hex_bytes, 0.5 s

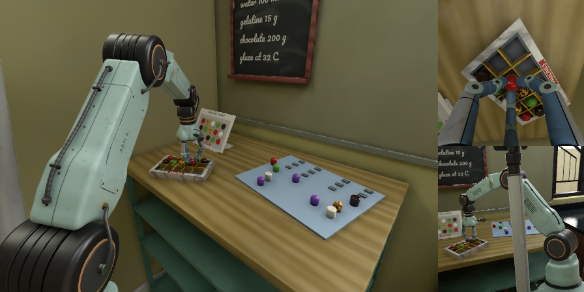R -125 394 819, 1 100 0, -99 1 -12, 18, tips 0 -16 147, 16 9 146, -15 9 146. Base. Camera 454, -1 39 92, 100 3 0

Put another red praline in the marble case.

7FF7FF8617FB7F67F4F8C8008008007F980F803800800800800800800
